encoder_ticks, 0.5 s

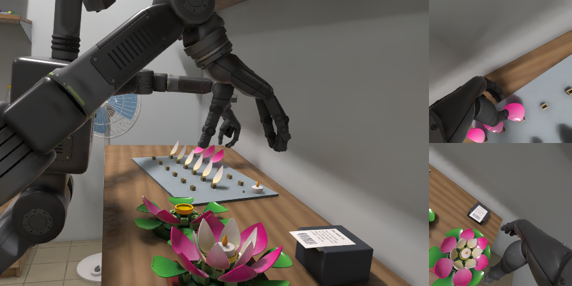R joints 130 100 -83 117 -88 94 -162, 329 -462 302, 0 0 -100, 100 0 0, 96, tips 15 -12 123, 21 106 124, 4 106 125, -13 107 122, -28 104 102. L joints 98 55 -95 66 85 -73 25, 573 433 105, -34 -7 -94, -92 -20 35, 23, tips 15 -28 125, 24 -65 125, 7 -66 126, -10 -40 66, -21 -39 59. Torso joints 245. Base. Camera 129 -1041 425, 26 94 -21, 97 -25 6
3528,3181,1098,3383,1052,3121,203,96,15,-12,123,21,106,124,4,106,125,-13,107,122,-28,104,102,3161,2672,969,2799,3021,1214,2328,23,15,-28,125,24,-65,125,7,-66,126,-10,-40,66,-21,-39,59,245,0,0,2048

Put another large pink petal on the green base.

3528,3181,1098,3383,1052,3121,203,96,15,-12,123,21,106,124,4,106,125,-13,107,122,-28,104,102,3117,2687,968,2826,3006,1258,2347,23,15,-28,125,24,-66,125,7,-66,126,-10,-40,65,-22,-39,59,245,0,0,2048
